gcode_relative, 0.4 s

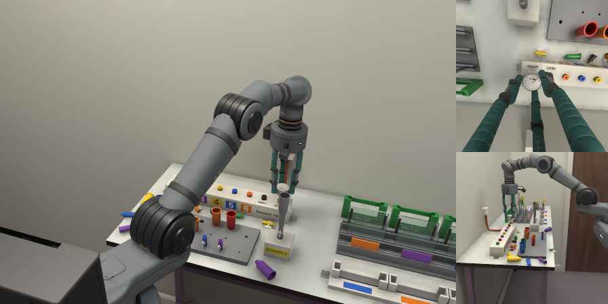R 644 -232 932, 0 1 -100, -74 67 1, 44. Base. Camera -390 -394 1641, 82 27 -50, 32 -95 2

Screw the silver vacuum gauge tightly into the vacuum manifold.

G91 G1 X0.0 Y0.3 Z-13.4 A0.0 B0.0 C0.0 S32.7
